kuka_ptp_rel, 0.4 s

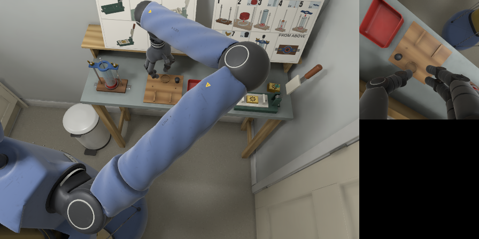R joints 126 28 -118 111 -69 26 26, 705 -100 939, 0 1 -100, -81 58 1, 30, tips 0 -27 177, 15 26 178, -15 25 178. Torso joints 517. Base. Camera 109 -490 1856, 40 19 -90, 44 -90 1

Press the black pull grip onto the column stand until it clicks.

PTP_REL {A1 -2.54, A2 2.75, A3 -2.88, A4 -3.40, A5 0.43, A6 -2.48, A7 3.50}
GRIP(29.8)
